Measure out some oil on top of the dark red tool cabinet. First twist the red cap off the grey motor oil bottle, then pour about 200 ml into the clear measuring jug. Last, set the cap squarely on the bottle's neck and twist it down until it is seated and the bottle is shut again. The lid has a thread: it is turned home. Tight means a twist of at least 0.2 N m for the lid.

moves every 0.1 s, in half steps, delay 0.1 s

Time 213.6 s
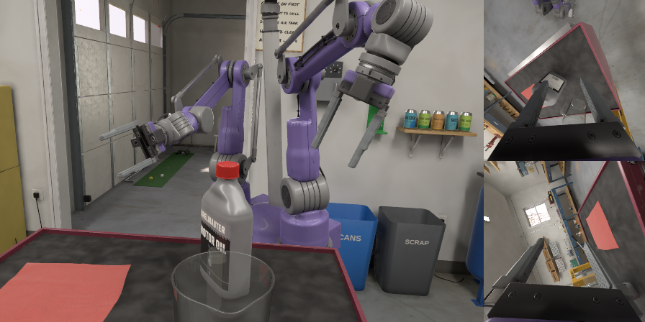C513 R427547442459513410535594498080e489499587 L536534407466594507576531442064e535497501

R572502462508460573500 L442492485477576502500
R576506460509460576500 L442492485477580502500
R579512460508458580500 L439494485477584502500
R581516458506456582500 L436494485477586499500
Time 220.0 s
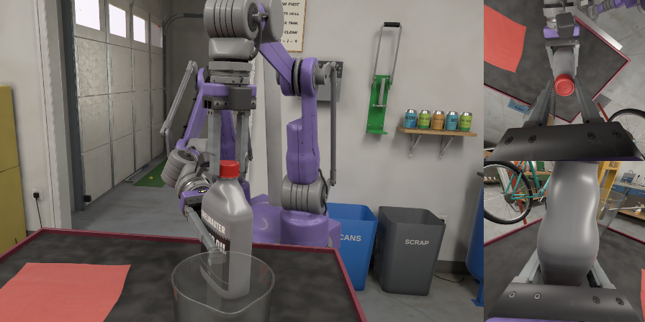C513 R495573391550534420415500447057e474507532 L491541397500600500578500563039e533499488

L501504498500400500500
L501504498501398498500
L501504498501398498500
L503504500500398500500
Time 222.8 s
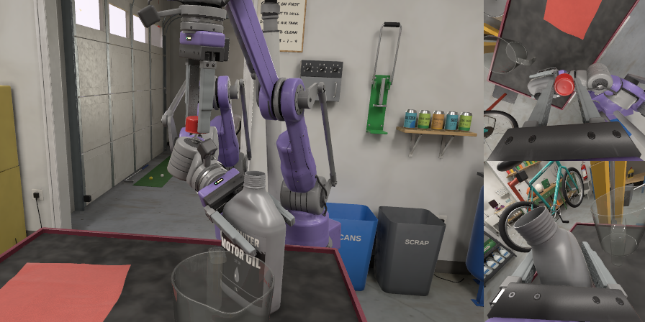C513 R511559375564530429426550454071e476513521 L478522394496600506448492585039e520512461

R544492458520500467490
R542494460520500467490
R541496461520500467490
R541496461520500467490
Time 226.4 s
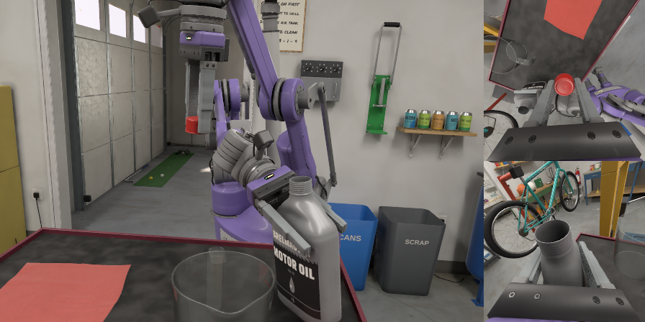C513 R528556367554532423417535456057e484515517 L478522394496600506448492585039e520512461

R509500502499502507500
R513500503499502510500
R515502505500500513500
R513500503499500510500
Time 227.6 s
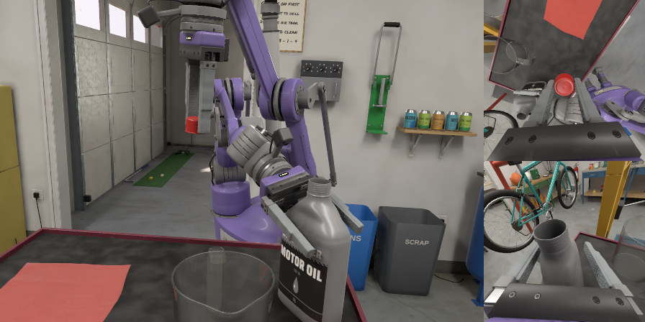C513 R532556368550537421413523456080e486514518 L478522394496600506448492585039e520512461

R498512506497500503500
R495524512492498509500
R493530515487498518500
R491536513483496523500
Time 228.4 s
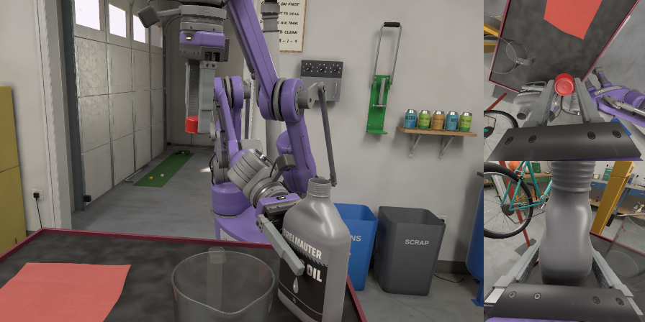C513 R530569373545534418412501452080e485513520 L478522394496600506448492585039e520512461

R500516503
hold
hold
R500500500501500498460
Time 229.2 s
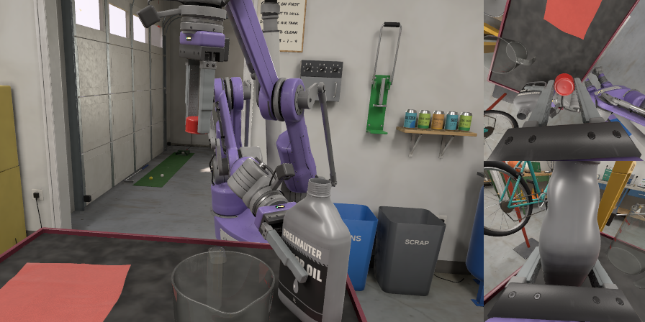C513 R530572373545534417412500452057e486514519 L478522394496600506448492585039e520512461

R500500500500500500490
R500498500500500500490
R500488500500500500490
R500474500
R500468500
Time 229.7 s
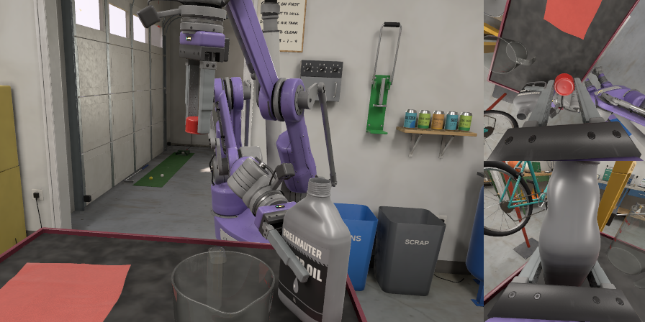C513 R530572373545534417412500452057e485514519 L478522394496600507448492585039e520512461

R500468503
R500478503
R499490502
hold
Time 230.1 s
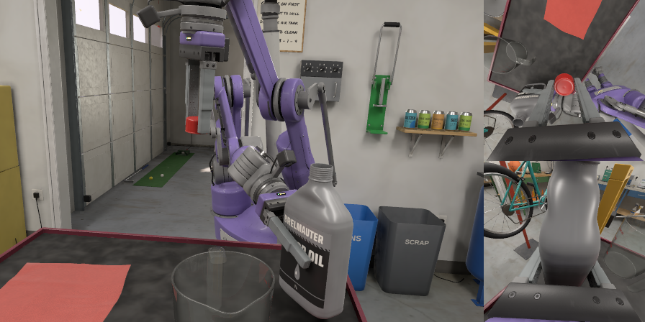C513 R530566373545534418412500452057e485512521 L478522394496600506448492585039e520512461

hold
hold
hold
R500492497504500493500
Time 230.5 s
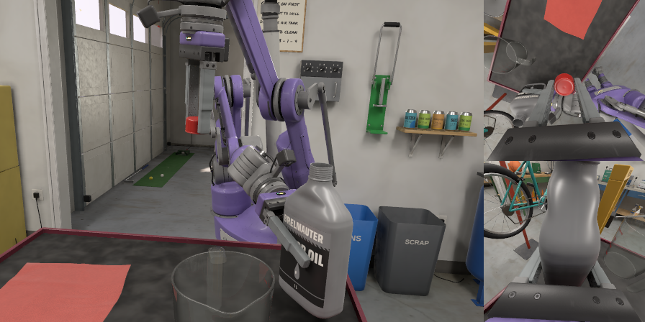C513 R530566373545534417412500452057e485512521 L478522394496600507448492585039e520512461

R501488493509498487500
R499484489513498479500
R498480487515500473500
R499480486516498469500
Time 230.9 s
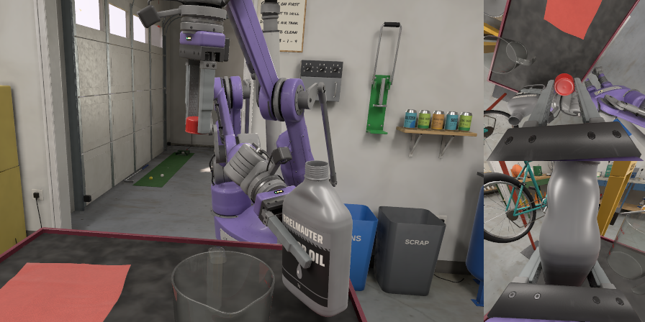C513 R530564371549534420413512452057e485513519 L478522394496600506448492585039e520512461

R500480484516498469500
R499482483518498470500
R500484484519498469500
R499484486517500467500
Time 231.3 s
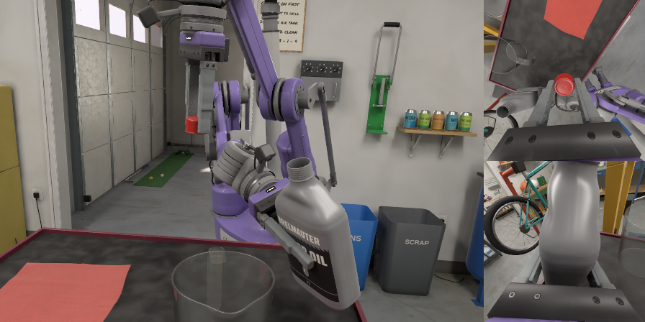C513 R530561367558532425420537454057e484517515 L478522394496600506448492585039e520512461

R497486485516500469500
R499490483518498470500
R499492483519498469500
R499492483519498469500
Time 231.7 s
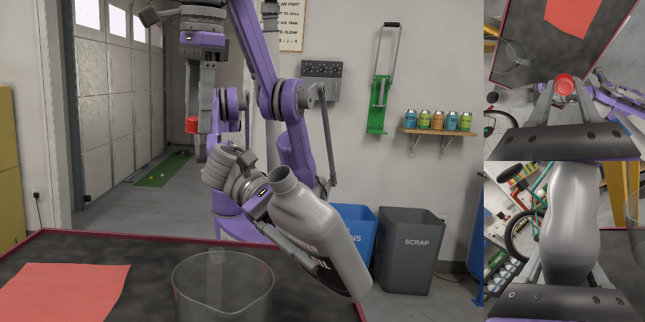C513 R530559364566527430432561460057e483522510 L478522394496600506448492585039e520512461

R497494485518498470500
R497494485518498470500
R499496486516500472500
R499496489514500478500
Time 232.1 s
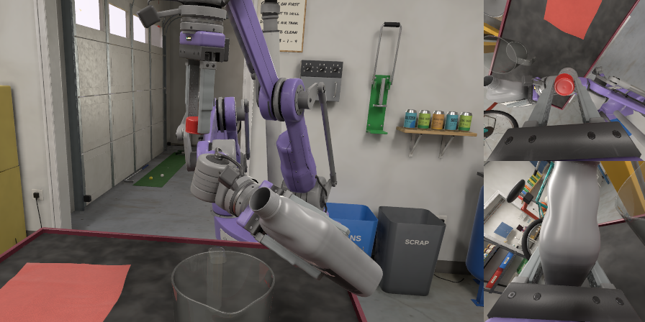C513 R529558360573521434449580469057e482528504 L478522394496600506448492585039e520512461

R498496493510500485500
R498496496505500491500
R500498500
hold
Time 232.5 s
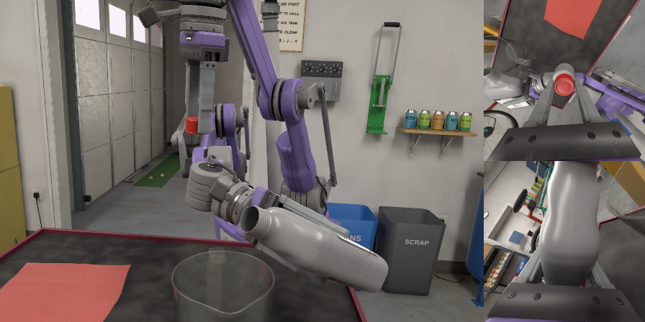C513 R529558358575517436459588475057e481532501 L478522394496600507448492585039e520512461

hold
R499496502501500498500
hold
R502494501502500494500
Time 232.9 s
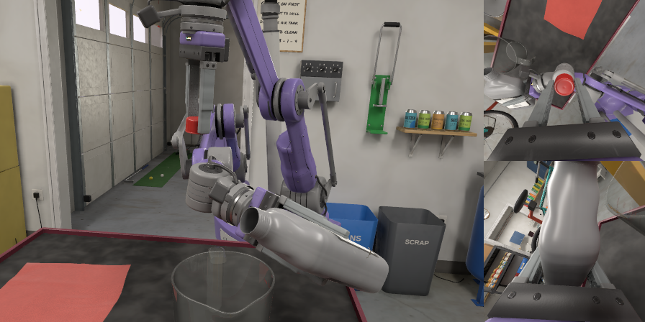C513 R529558358575516436460588476057e481532501 L478522394496600507448492585039e520512461

R505488504508500488500
R508482507513500482500
R508474507515500476500
R508474507515500473500
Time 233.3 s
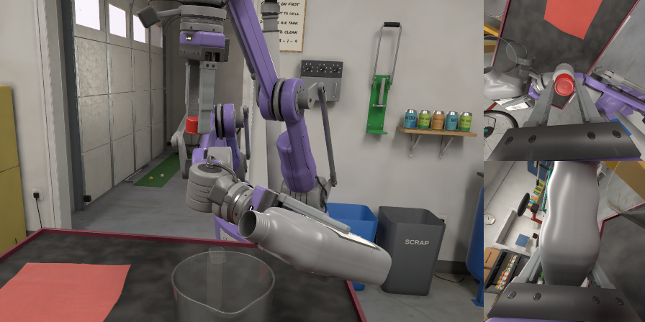C513 R530556358576514437467592481057e481532501 L478522394496600507448492585039e520512461

R505478504513500479500
R502484501509500487500
hold
hold
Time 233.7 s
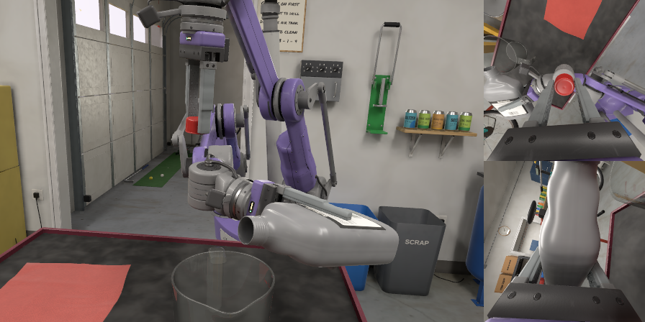C513 R531552359578508438481598490057e482532501 L478522394496600507448492585039e520512461

hold
hold
R500492503502500494500
R500486503506500490500
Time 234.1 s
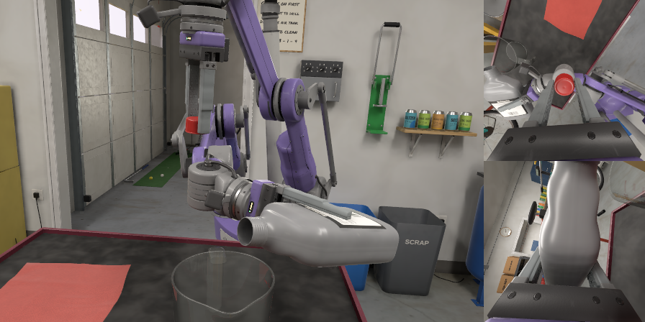C513 R531552359578508438482598490057e481532501 L478522394496600507448492585039e520512461

R500488503505500491500
hold
hold
hold
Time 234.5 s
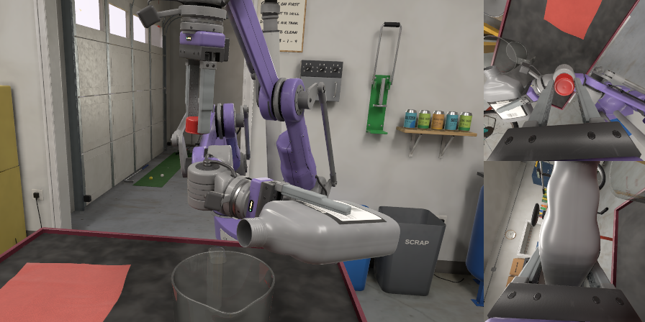C513 R531550359578505438487599493057e481532501 L478522394496600507448492585039e520512461

hold
R500492500504500493500
R500486500506500490500
R500488500504500493500
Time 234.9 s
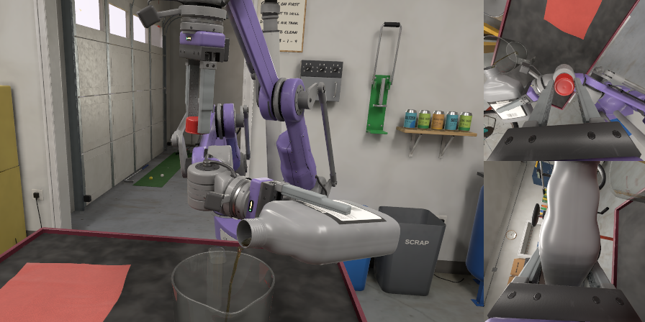C513 R531550359578505438489599494057e481532501 L478522394496600507448492585039e520512461

hold
hold
hold
hold
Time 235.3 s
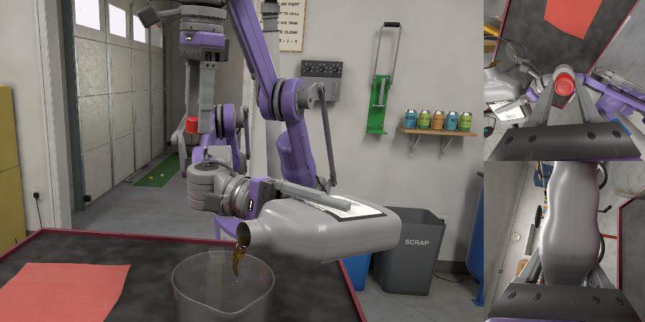C513 R531549359578503438492600495057e481532501 L478522394496600507448492585039e520512461

R500494503503500497500
R499490502505500494500
hold
hold
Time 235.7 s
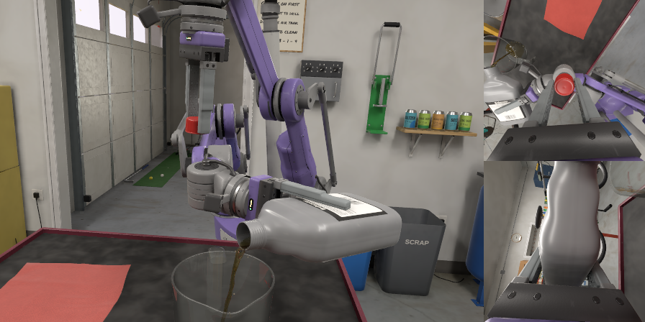C513 R531548359578503438495600497057e481532501 L478522394496600507448492585039e520512461

hold
R502496501
R502496501501500498500
hold
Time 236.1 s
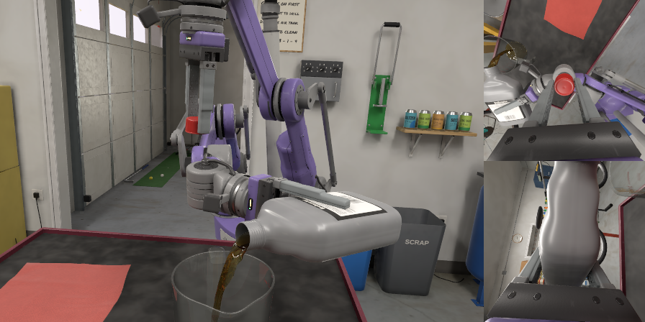C513 R531548359578502438495600498057e481532501 L478522394496600507448492585039e520512461

R499496502500500497500
hold
hold
hold
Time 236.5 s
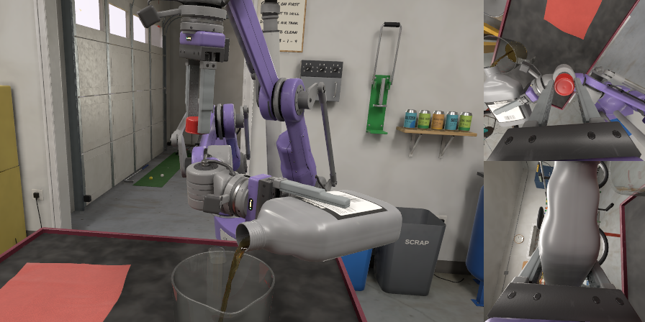C513 R531547359578501438497600498057e481532501 L478522394496600507448492585039e520512461

hold
R502494501501500498500
hold
R499496502501500498500
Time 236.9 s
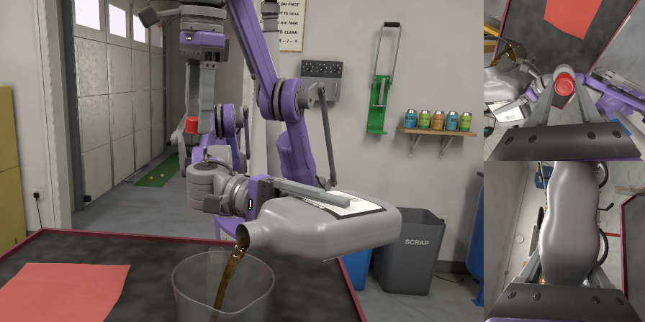C513 R531547359578501438497600498057e481532501 L478522394496600507448492585039e520512461

R499496502
hold
hold
hold
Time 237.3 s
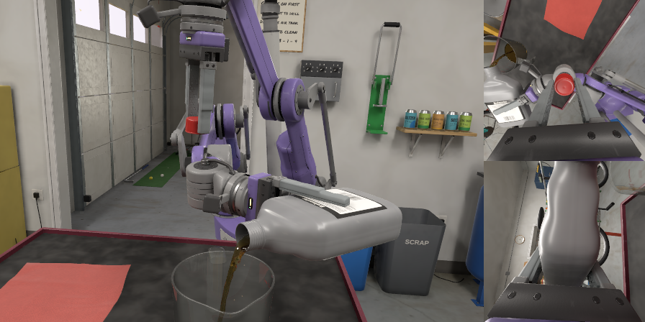C513 R531547359578501438498600499057e481532501 L478522394496600507448492585039e520512461

hold
hold
R500496500501500498500
hold
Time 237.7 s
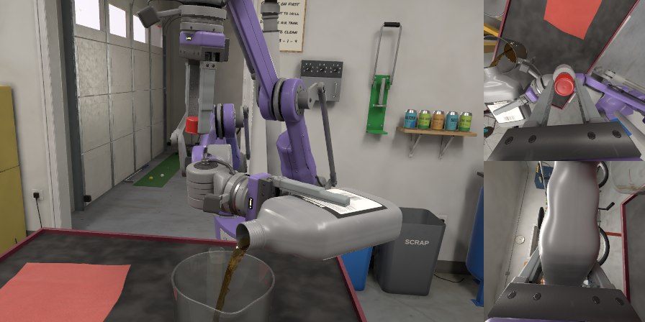C513 R531547359578501438498600499057e481532501 L478522394496600507448492585039e520512461

hold
hold
hold
hold
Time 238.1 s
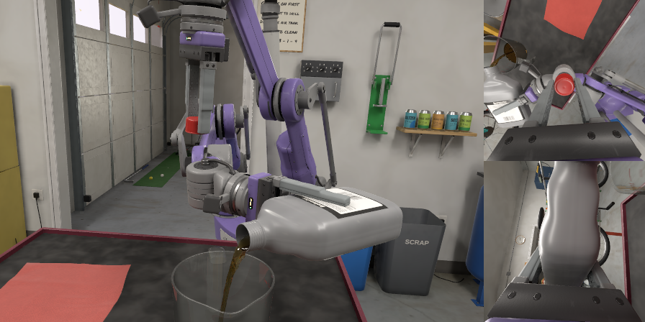C513 R531547359578501438498600500057e481532501 L478522394496600507448492585039e520512461

hold
hold
hold
hold
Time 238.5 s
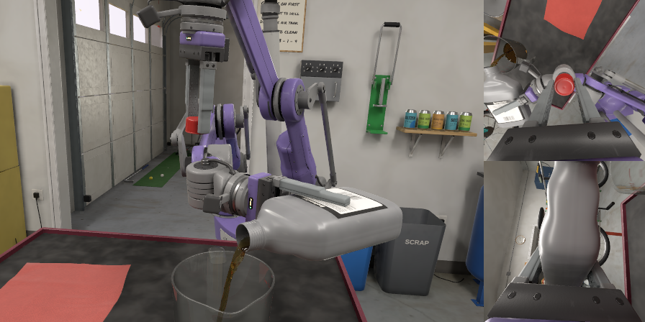C513 R531547359578501438498600500057e481532501 L478522394496600507448492585039e520512461

hold
hold
hold
hold
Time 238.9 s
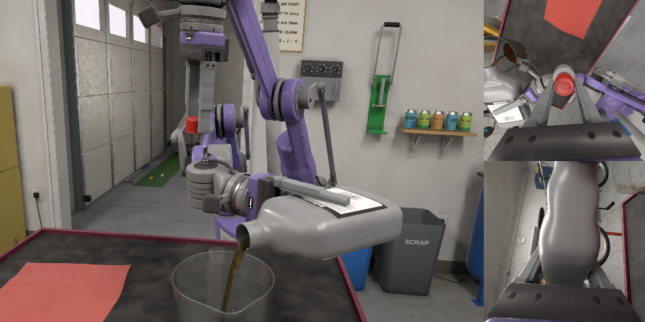C513 R531547359578501438498600500057e481532501 L478522394496600507448492585039e520512461

hold
hold
hold
hold
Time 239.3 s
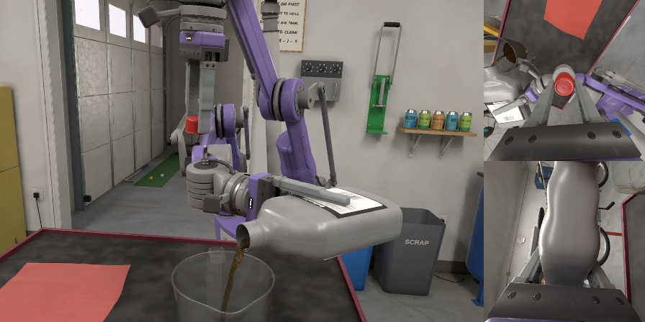C513 R531547359578501438498600500057e481532501 L478522394496600507448492585039e520512461

hold
hold
hold
hold
